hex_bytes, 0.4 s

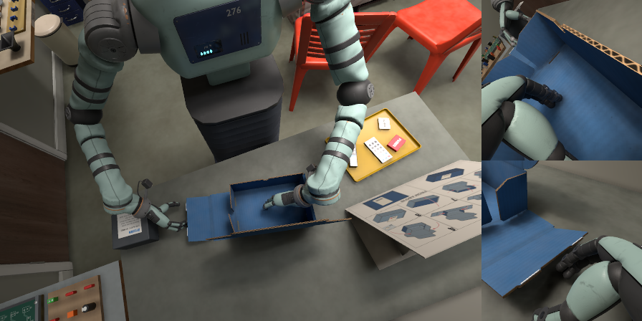R -289 776 125, 47 81 34, 46 10 -88, 50, tips 13 8 105, 17 71 105, 3 71 105. L 47 790 153, -3 100 -1, 99 3 15, 81, tips 13 11 102, 18 -88 105, 3 -90 105. Base. Camera 803, -10 93 37, 99 11 0

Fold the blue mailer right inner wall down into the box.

A269089948187C37856228008008008008008008008008008008008008008008001B1800800800800800800800800800800800800
